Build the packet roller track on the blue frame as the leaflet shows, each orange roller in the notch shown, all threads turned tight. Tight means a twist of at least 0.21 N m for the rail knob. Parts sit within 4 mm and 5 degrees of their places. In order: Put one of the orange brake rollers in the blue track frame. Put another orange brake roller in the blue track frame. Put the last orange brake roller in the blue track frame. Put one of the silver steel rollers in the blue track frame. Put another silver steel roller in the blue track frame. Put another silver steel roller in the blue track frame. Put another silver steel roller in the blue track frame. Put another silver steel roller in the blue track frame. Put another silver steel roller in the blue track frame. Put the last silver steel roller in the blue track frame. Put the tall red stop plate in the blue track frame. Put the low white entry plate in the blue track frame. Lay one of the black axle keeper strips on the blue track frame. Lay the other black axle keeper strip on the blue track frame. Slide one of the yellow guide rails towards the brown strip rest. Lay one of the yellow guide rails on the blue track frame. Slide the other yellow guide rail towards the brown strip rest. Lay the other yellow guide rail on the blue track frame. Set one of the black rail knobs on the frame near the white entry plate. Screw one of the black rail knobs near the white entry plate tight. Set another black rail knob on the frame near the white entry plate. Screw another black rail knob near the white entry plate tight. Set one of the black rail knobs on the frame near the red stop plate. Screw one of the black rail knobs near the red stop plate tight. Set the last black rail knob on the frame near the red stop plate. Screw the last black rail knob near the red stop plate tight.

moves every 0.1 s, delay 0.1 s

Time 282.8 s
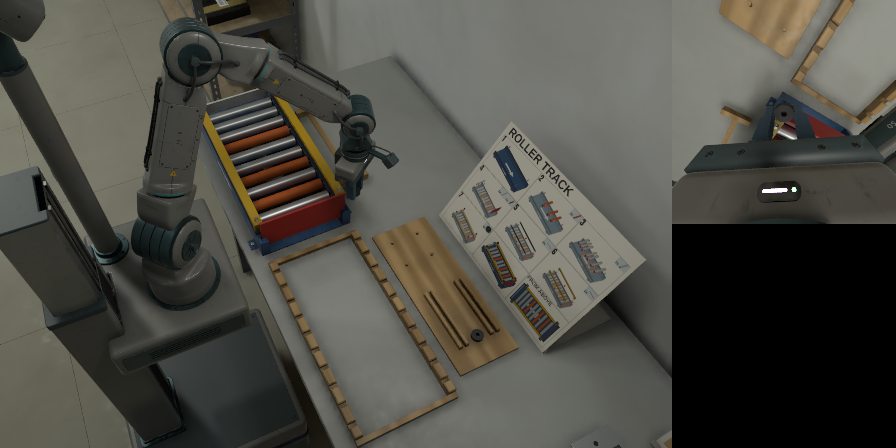C552 R508760474500600499451499413027e435653461

R485507516501507500500
R493510507
R497509502500502500500
R499505501500501500500
R500502501
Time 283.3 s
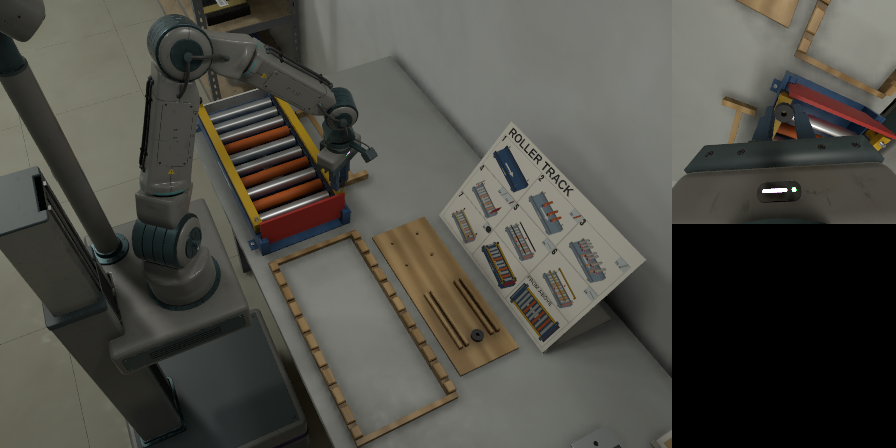C552 R501763482501600499441500419027e431653463

hold
hold
hold
hold
R500503500
R500506500
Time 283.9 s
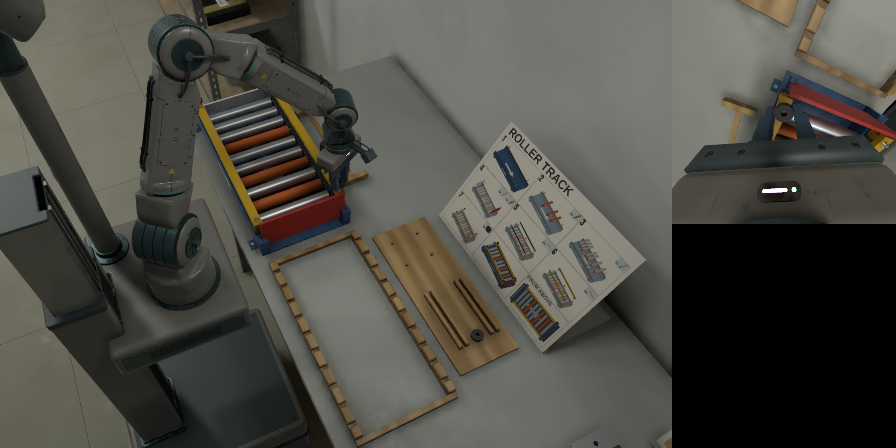C552 R501764482501600499441500419027e432653464

R500508500
R500507500
R500505500
hold
hold
